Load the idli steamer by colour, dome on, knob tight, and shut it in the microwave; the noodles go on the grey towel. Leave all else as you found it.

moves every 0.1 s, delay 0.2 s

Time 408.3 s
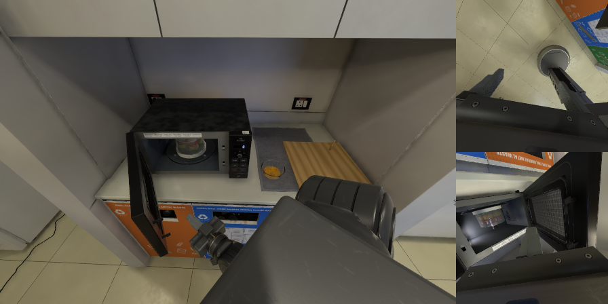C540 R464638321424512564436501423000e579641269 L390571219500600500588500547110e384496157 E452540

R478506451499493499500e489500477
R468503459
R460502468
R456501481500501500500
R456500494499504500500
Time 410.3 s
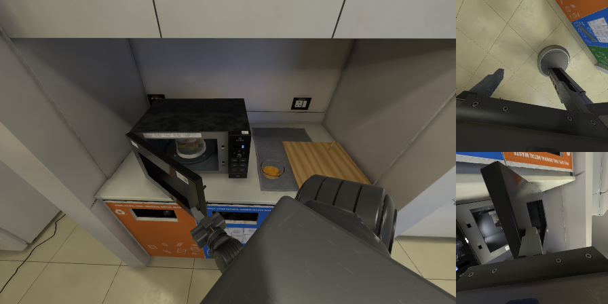C540 R473641344440514579421500439000e574643278 L390571219500600500588500547110e384496157 E452540

R529496550500510500500
R524495551500510500500
R520495553500511499500
R516494551500511499500
R514494545499511500500
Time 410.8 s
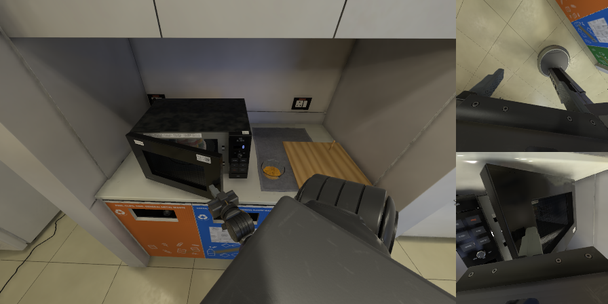C540 R485640368452513587413500452000e576642294 L390571219500600500588500547110e384496157 E452540

R511494537499509500500
R507493529500508500500
R504494520500506500500
R502497513500504500500
R501499506
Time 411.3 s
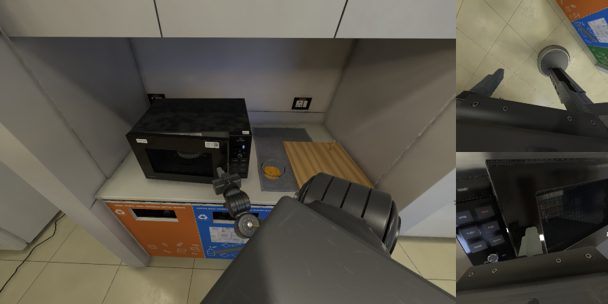C540 R490636388467514593406500467000e569643301 L390571219500600500588500547110e384496157 E452540

hold
hold
hold
hold
R500500501
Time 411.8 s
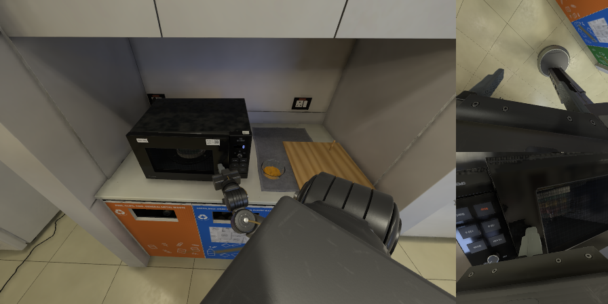C540 R491636390469514594405500469000e568643302 L390571219500600500588500547110e384496157 E452540

R500500503
R500500505
R501500506
R501500508
R501500510
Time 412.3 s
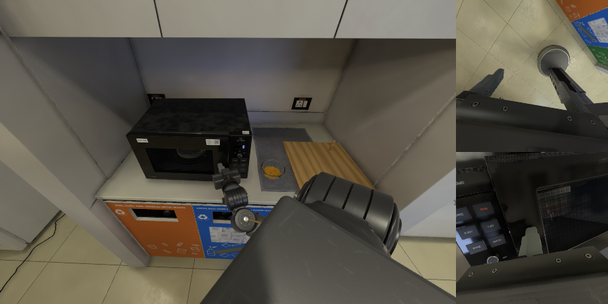C540 R491636391469514594405500469000e568643303 L390571219500600500588500547110e384496157 E452540

R501500511e501497512
R501500513e501497513
R501500515e501496512
R501500518e500496512
R501500519e499496512
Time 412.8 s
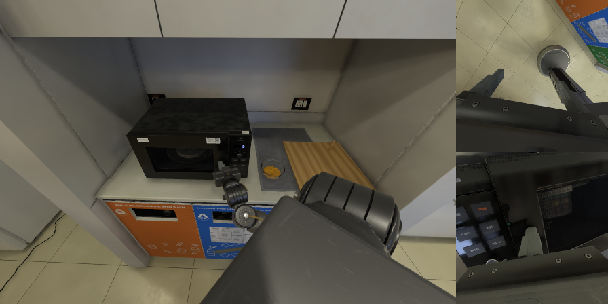C540 R491636395468514594405500468000e570641308 L390570220500600500588500547110e384496158 E452540

R501500518e499497512
R501500515
R501500513
hold
hold
